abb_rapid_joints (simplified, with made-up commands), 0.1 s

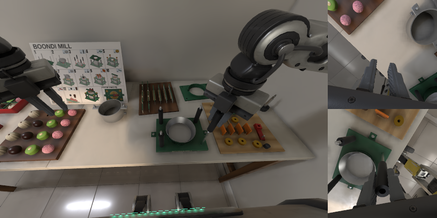R joints 97 54 -82 136 -78 96 -46, 296 -170 1033, 0 0 -100, -78 -63 0, 19. L joints 137 70 -123 124 -72 91 -96, 341 290 1061, 0 0 -100, 57 -82 0, 22. Torso joints 425. Base. Camera 118 -5 1295, 66 -4 -75, -6 -100 0
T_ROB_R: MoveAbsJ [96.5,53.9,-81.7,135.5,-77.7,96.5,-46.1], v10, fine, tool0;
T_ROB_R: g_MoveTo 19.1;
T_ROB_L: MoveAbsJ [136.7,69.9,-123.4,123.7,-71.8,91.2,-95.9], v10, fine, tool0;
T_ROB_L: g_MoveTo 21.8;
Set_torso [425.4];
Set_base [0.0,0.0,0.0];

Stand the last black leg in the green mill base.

T_ROB_R: MoveAbsJ [95.5,54.0,-82.4,135.9,-79.2,95.9,-46.1], v50, fine, tool0;
T_ROB_R: g_MoveTo 0.1;
Set_base [-0.1,0.0,0.0];
